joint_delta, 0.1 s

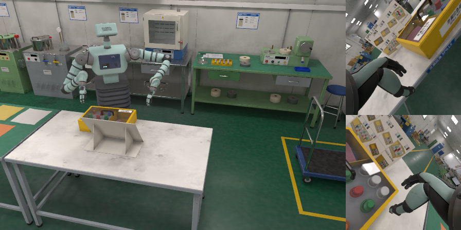R joints 8 36 -12 144 70 -143 107, 342 -265 241, 0 0 -100, 94 -33 0, 59, tips 13 4 105, 18 75 105, 4 75 105. L joints 33 80 -62 117 65 -34 27, 387 278 142, 0 0 -100, -78 62 0, 40, tips 12 -13 104, 18 -66 105, 3 -66 105. Torso joints 371. Base. Camera 2422 -199 1232, -82 28 -50, 32 95 1

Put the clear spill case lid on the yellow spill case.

R503498499500504494504501t500500500i500500500m500500500 L500499500499500500500501t500500500i500500500m500500500 B500500500
